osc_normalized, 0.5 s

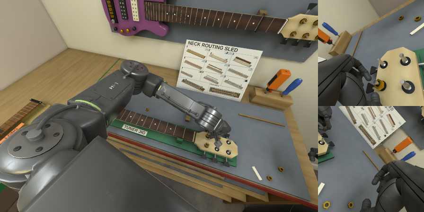R 462 -320 183, 0 1 -100, 88 48 0, 18, tips 14 18 90, 14 61 91, 5 36 62, -8 34 55, -18 33 50. L 466 -49 80, 1 -3 -100, -77 63 -2, 15, tips 14 -19 91, 14 -56 92, 6 -38 54, -8 -35 49, -18 -35 45. Base. Head 33 52. Camera 117 38 617, 51 34 -79, 55 -84 0

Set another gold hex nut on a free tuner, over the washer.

[0.000, 0.004, 0.001, 0.000, 0.000, 0.000, 0.54, 0.000, 0.000, 0.000, 0.000, 0.000, 0.000, 0.000, 0.000, 0.000, 0.000, 0.000, 0.000, 0.000, 0.000, 0.000, -0.038, 0.801, -0.044, 0.015, 0.004, -0.069, 0.31, -0.004, 0.017, -0.006, -0.001, -0.038, -0.006, 0.000, 0.006, 0.034, 0.001, 0.002, 0.024, 0.001, 0.010, 0.024, 0.000, 0.000, 0.000, 0.000, 0.000]
